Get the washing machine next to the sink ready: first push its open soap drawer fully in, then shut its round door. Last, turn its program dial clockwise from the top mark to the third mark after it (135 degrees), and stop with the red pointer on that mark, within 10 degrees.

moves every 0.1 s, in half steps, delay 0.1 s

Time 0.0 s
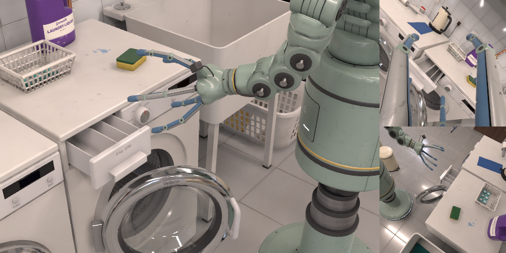C534 R481654522413532536545524586182t500400692i595469692m559581692r441581692l405469692e562581478

hold
R498504498498500498500t500506500i494502500m497495500r503495500l506502500
R497514495499500496500t500512500i489504500m493491500r507491500l511504500
R494530491496498489500t500511500i489503500m493491500r507491500l511503500
R493550486493498482500t500508500i490503500m494491500r506491500l510503500
R491570484490498478500t500505500i490503500m494491500r506491500l510503500
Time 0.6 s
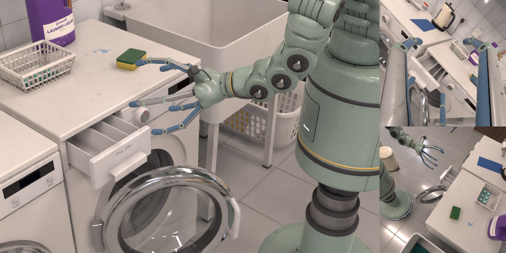C534 R480663520416541535546523586157t500414692i580474692m549568692r451568692l420474692e560581478

R488586477489496473500t500505500i490503500m494491500r506491500l510503500
R491596476487496471500t500506500i490503500m494491500r506491500l510503500
R491596472487496473500t500508500i490503500m494491500r506491500l510503500
R489596473491494476500t500508500i490503500m494491500r506491500l510503500e447536518
R488600477492494478500t500509500i489503500m493491500r507491500l511503500
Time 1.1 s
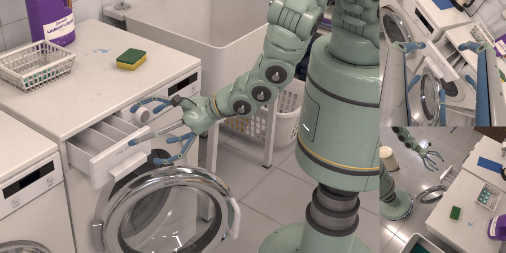C534 R478690513427562528549519585125t500426692i563479692m539553692r461553692l437479692e549590480

R478594489494490478500t500509500i489503500m493491500r507491500l511503500
R463584503498486479500t500509500i489504500m493491500r507491500l511504500
R454566517500486480500t500509500i489504500m493491500r507491500l511504500
R453542523499486484500t500509500i489504500m493490500r507490500l511504500
R453520529500488490500t500510500i489504500m493490500r507490500l511504500
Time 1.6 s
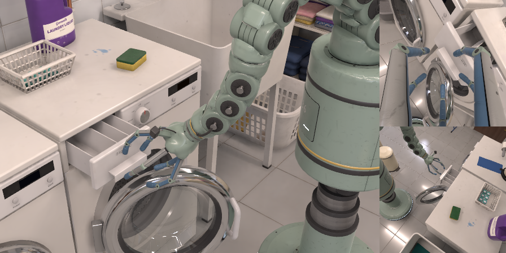C534 R469708515435573521543512590090t500441692i546485692m528538692r472538692l454485692e533600491

R454508536t500509500i495502500m497496500r503496500l505502500
R449500539t500512500i495502500m497496500r503496500l505502500
R442496544498498500500t500512500
R437498549t500504499i493502499m496494499r505494499l507502499
R437498551t500516497i477508494m486480494r515479494l525508494
